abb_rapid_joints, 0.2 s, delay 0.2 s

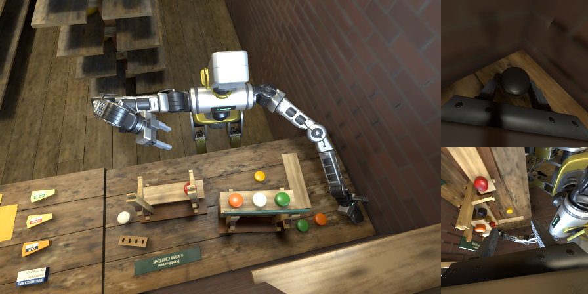R joints 147 72 -101 103 -32 100 140, 300 -244 395, 2 60 -80, -100 0 -3, 69. L joints 84 45 -120 37 59 -32 75, 643 616 24, 55 58 -60, 73 -69 0, 57. Torso joints 352. Base. Camera 703 -123 1119, -43 9 -90, 13 99 4
T_ROB_R: MoveAbsJ [147.2,71.8,-100.6,102.7,-32.0,99.5,140.3], vmax, fine, tool0;
T_ROB_R: g_MoveTo 69.0;
T_ROB_L: MoveAbsJ [84.3,45.0,-120.0,37.0,58.9,-32.4,74.7], vmax, fine, tool0;
T_ROB_L: g_MoveTo 57.0;
Set_torso [352.2];
Set_base [0.0,0.0,0.0];

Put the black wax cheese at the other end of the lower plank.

T_ROB_R: MoveAbsJ [147.2,71.9,-100.6,102.7,-32.0,99.5,140.3], vmax, fine, tool0;
T_ROB_L: MoveAbsJ [88.7,47.9,-119.6,42.7,57.2,-36.1,74.3], vmax, fine, tool0;
T_ROB_L: g_MoveTo 51.1;
